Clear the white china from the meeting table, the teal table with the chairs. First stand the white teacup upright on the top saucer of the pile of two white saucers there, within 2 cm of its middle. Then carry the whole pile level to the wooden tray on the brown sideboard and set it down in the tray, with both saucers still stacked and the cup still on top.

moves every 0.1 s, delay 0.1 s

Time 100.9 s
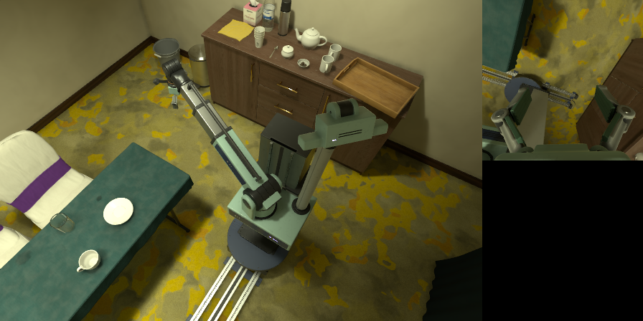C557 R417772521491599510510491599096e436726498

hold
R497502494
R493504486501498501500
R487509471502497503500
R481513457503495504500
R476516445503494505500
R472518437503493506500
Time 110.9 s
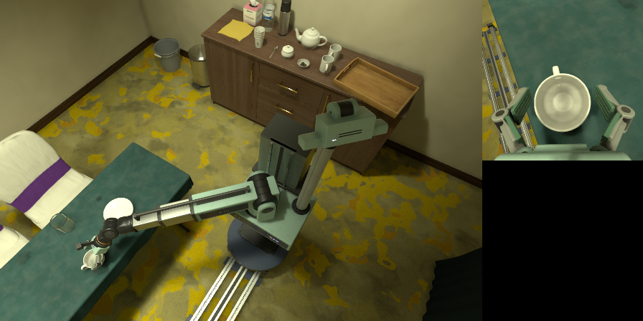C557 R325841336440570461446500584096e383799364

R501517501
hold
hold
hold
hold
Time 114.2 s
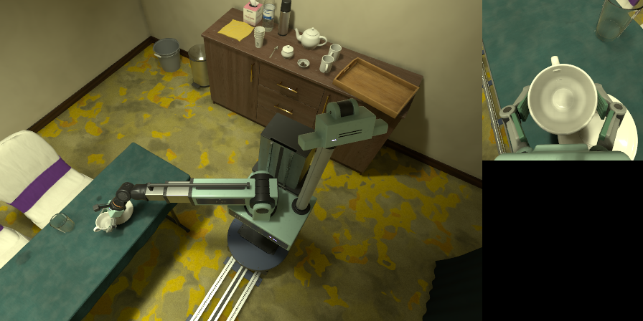C557 R334835383440570461446500584086e393794404

R511512555
R508520538
R504523520
R502520509
hold
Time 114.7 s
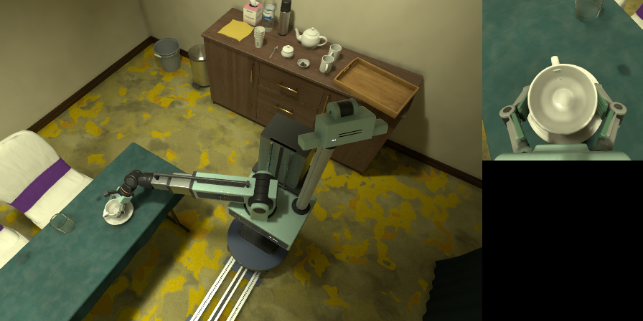C557 R337841398440570461446500584086e396799416

R500506501
hold
hold
R500501500500500500510
hold
hold
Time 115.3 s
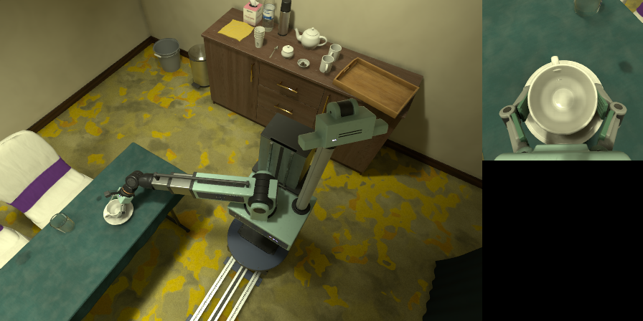C557 R337843398440570462446500584087e396800416

hold
R501499501
R507491505
R515482510501499501500
R525472515506492508500
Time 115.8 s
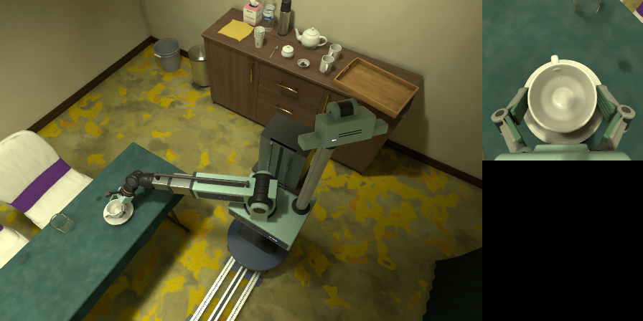C557 R339841400440570462446500584096e397799417

R532467519512485515500
R535469520518478523500
R535475520522475527500
R533483518524474529500
R531491517525475530460
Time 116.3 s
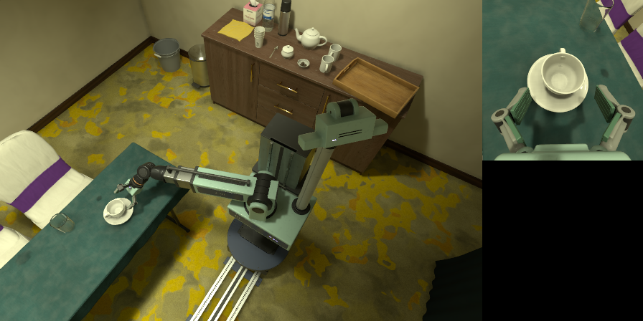C557 R351830407432561459431466564096e414794424

R529500516527476530460
R528507514528477530460
R524515512529478531460
R519521509530480531460
R512530505530482531466
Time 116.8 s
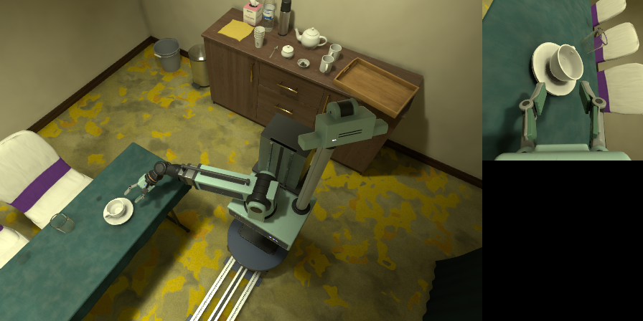C557 R361833412423547457440423523037e429802429

R505536501530484530500
R501535499526487525500
R499530498521490519500
R499519498514494512500
R499510499
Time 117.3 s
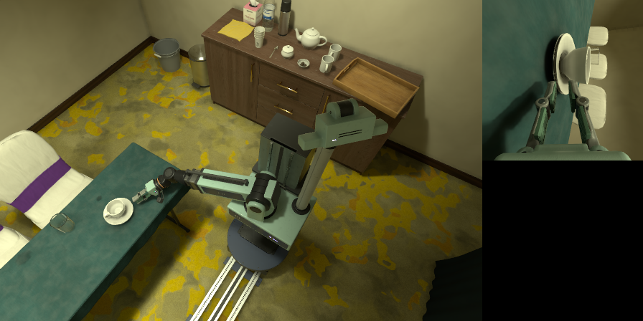C557 R363845412417535456467406487020e432817429

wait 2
R500501500
hold
R499501499
R495503497
R490506495
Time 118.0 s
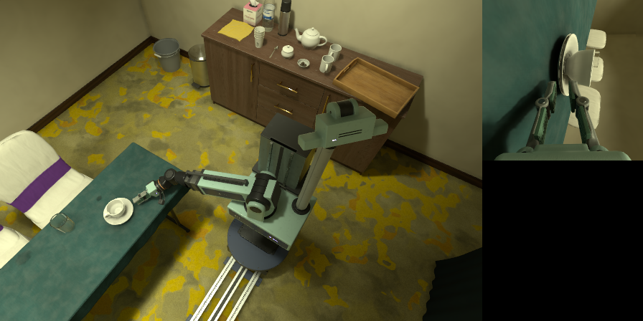C557 R362846412417534456470406484020e432819428

R485508492
R482508491
R483507491
R486506492
R488504494
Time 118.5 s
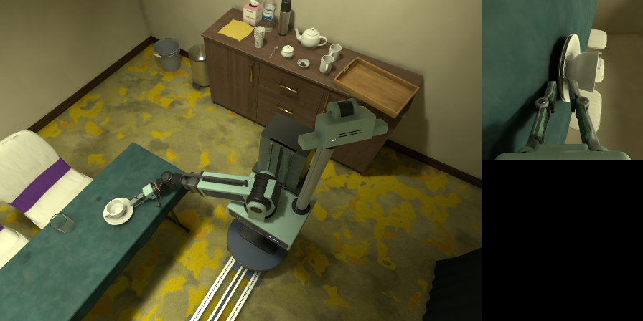C557 R357848409417534456470406484020e426821426

R490503494
hold
hold
hold
R499500500
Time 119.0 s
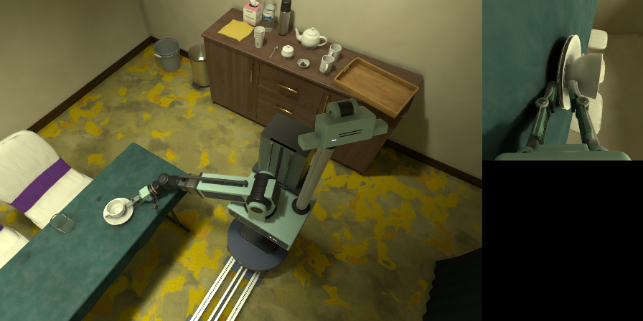C557 R354849407417534456470406484020e424822425

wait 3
R499500500500500500480
R499500499
R499499499
hold
R500497500
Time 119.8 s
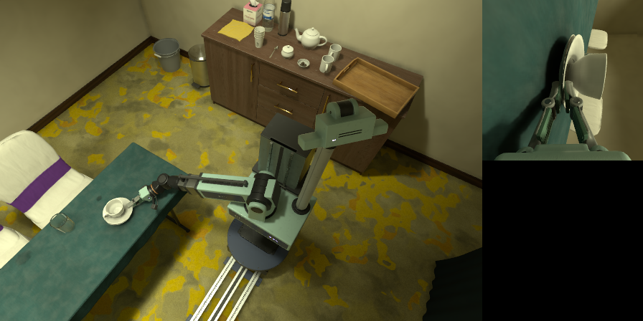C557 R353849407417535456469406484005e423822425

R500496500
R500491500499500502500
R500485500498500504500
R500475500497500505500
R501464501497500505500
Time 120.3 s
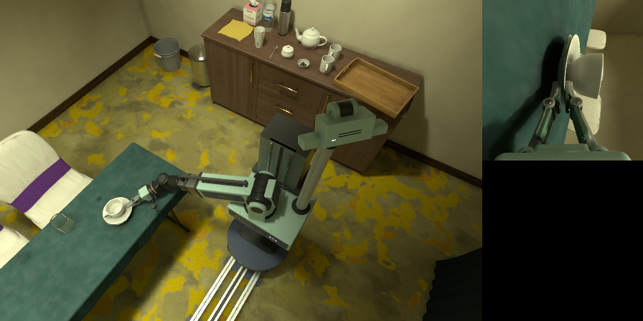C557 R353846407416533456471406485005e423820425

R501451505497500505500
R502443512498501505500
R503443528498504505500
R504449542498507504500
R505460551498509503500
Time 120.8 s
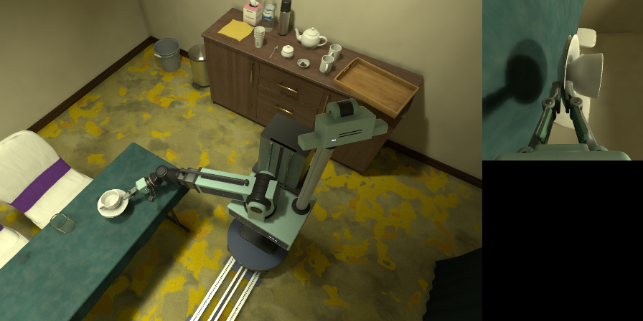C557 R354827414414528458474404487005e426806429

R505470551499509502500
R504479542499507502500
R503485532500505502500
R502491519500503502500
hold
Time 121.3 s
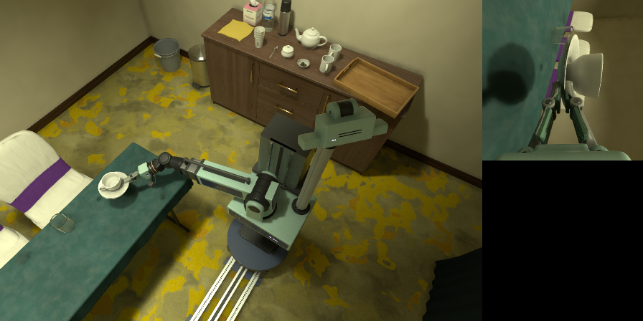C557 R355818429410528466474404490005e429800438

R500497503
hold
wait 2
B500500499
B499500495
B499500489
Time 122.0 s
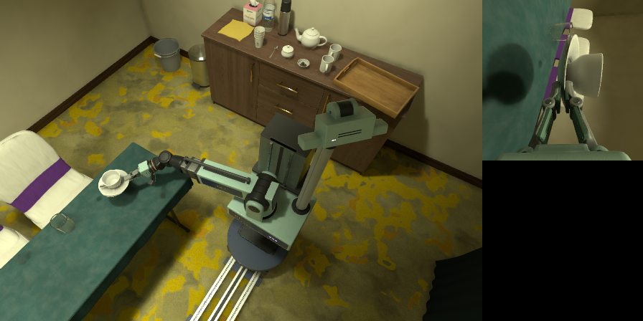C557 R355818430410528466474404490005e429799439

B498500482
B497500476
B496500471
B495500465
B494499459
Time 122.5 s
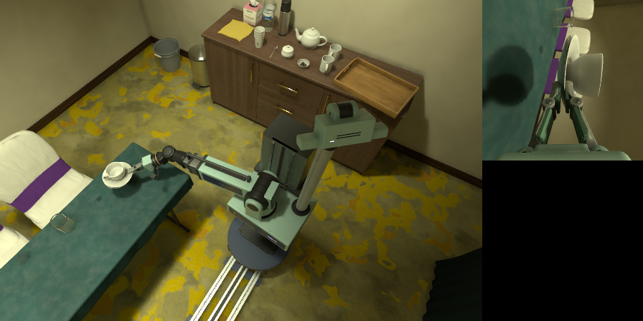C557 R358818445408527473474404492005e433799449

B493499454
B492499449
B492499444
B491498439
B490497434
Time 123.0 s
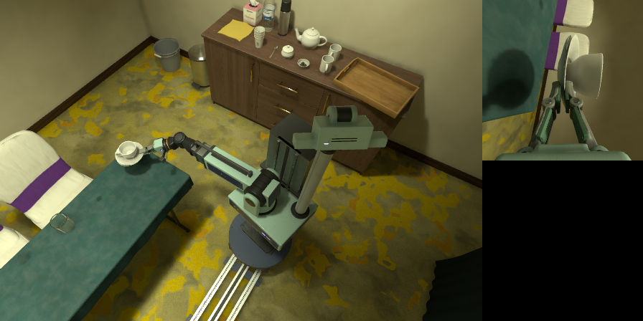C557 R370818478404528490473404497005e445799470

B488497430
B487496427
B487494424
B487493420
B486493417
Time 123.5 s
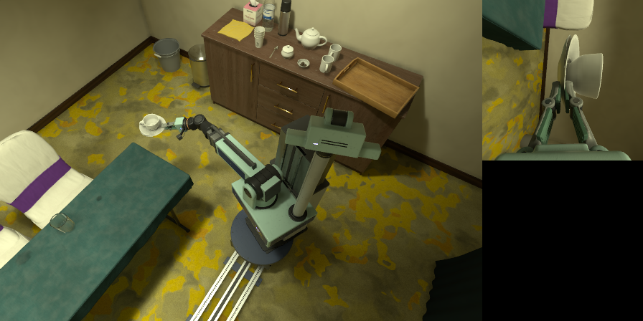C557 R396818523405528515473404504005e467799497

B485491415
B485490413
B486489411
B487487410
B487486410
